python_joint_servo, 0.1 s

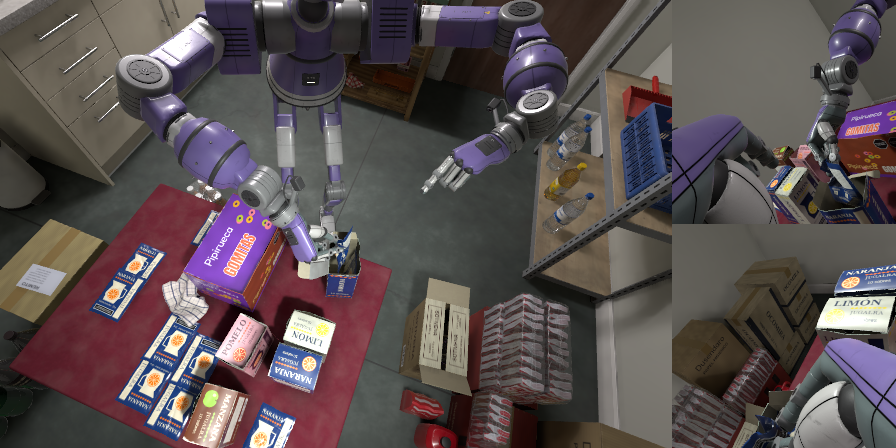R joints -50 146 64 93 88 -19 96, 608 18 194, -10 82 -57, 94 -10 -31, 0, tips 14 36 125, 18 51 125, 6 45 63, -10 43 56. L joints -24 112 55 91 157 -51 -67, 542 238 320, 18 -38 -91, -38 82 -42, 72, tips 15 12 123, 15 -105 124, 7 -44 74, -10 -40 66. Torso joints 377. Base. Camera 930 -70 877, -49 11 -87, 12 99 7
right.servo_j([-0.864, 2.549, 1.108, 1.617, 1.531, -0.338, 1.673])
right.gripper.move(0.000)
right.move_thumb(0.014, 0.036, 0.125)
right.move_index(0.018, 0.051, 0.125)
right.move_middle(0.006, 0.045, 0.063)
right.move_ring(-0.010, 0.043, 0.056)
left.servo_j([-0.427, 1.956, 0.962, 1.596, 2.740, -0.884, -1.174])
left.gripper.move(0.072)
left.move_thumb(0.015, 0.012, 0.123)
left.move_index(0.015, -0.105, 0.124)
left.move_middle(0.007, -0.044, 0.074)
left.move_ring(-0.010, -0.040, 0.066)
torso.move(0.377)
base.move(0.000, 0.000, 0.000)

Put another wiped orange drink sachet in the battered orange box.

right.servo_j([-0.891, 2.563, 1.090, 1.604, 1.479, -0.306, 1.712])
right.move_thumb(0.015, 0.045, 0.122)
right.move_index(0.019, 0.042, 0.122)
right.move_middle(0.006, 0.045, 0.064)
left.move_index(0.015, -0.106, 0.124)
